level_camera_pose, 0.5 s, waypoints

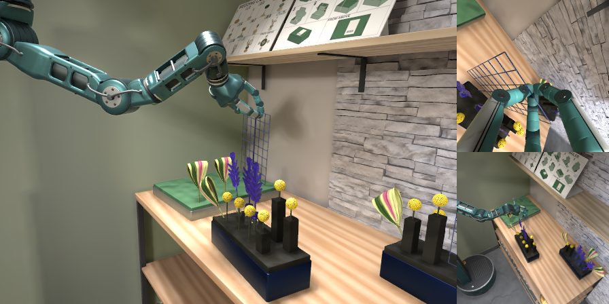R 85 75 905, 75 57 35, 62 -41 -67, 0, tips 0 -7 153, 6 4 154, -6 4 153. Base. Camera 489, 0 21 98, 100 -1 0
R521519476575557535562459433000t500500500i500500500m500500500 B500500500

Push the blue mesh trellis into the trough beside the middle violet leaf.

R523521468573558537565459436000t500508496i491495495m508496496
